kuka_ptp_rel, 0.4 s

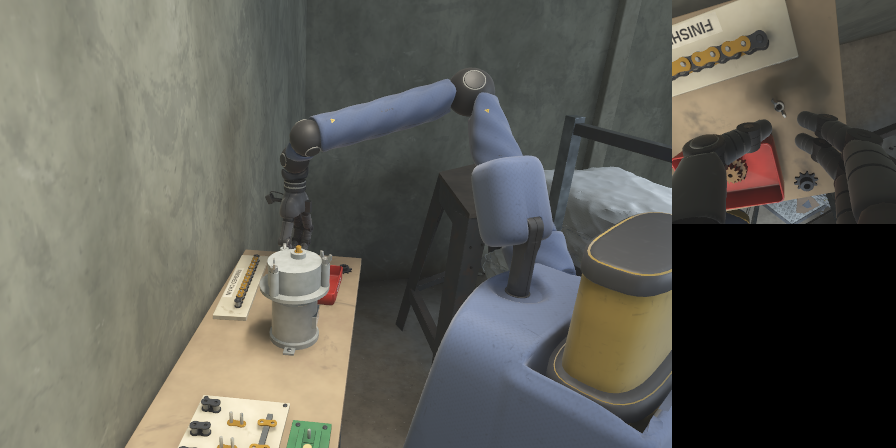R joints 141 18 -127 101 -63 43 -126, 737 -57 59, 0 0 -100, 40 -92 0, 29, tips 0 -27 177, 15 25 178, -15 25 178. Torso joints 301. Base. Camera -308 811 695, 66 -65 -38, -69 -72 4

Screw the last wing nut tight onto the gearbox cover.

PTP_REL {A1 -1.71, A2 0.45, A3 0.29, A4 1.02, A5 0.60, A6 -2.12, A7 2.50}
GRIP(29.9)
